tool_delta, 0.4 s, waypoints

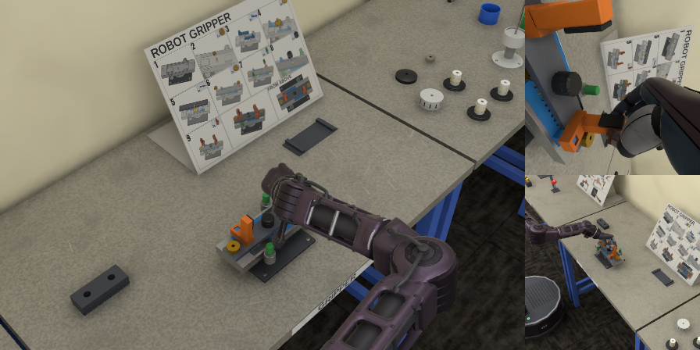R 57 933 906, 44 74 50, -72 -4 69, 0, tips 6 37 101, 12 62 106, 6 38 52, -9 36 47, -19 35 42. Base. Camera 1046, 0 70 72, 100 0 0

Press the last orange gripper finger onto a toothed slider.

R492505495502501499499t510526484i509455478m500500501r500500500l500500500 B500500500
